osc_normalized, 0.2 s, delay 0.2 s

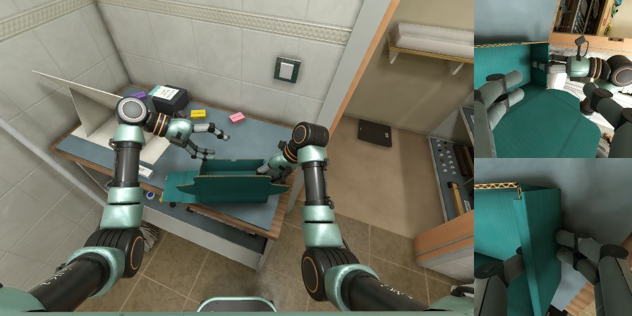R 509 -98 39, -2 40 -92, 2 -92 -40, 10, tips 0 -15 144, 12 12 144, -12 11 145. L 537 59 188, 2 -85 -53, 1 -53 85, 70, tips 0 44 146, 12 -43 146, -12 -43 146. Base. Head 0 52. Camera 129 0 656, 61 0 -79, 0 -100 0

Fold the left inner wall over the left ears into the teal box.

[-0.004, -0.002, 0.003, 0.000, 0.000, 0.000, 0.79, 0.000, 0.000, 0.000, 0.000, 0.000, 0.000, 0.000, 0.000, 0.000, 0.000, 0.000, 0.000, 0.000, 0.000, 0.000, -0.11, 0.000, 0.000, 0.000, 0.000, 0.000, 0.000, 0.000, 0.000, 0.000, 0.000, 0.000, 0.000, 0.000, 0.000]
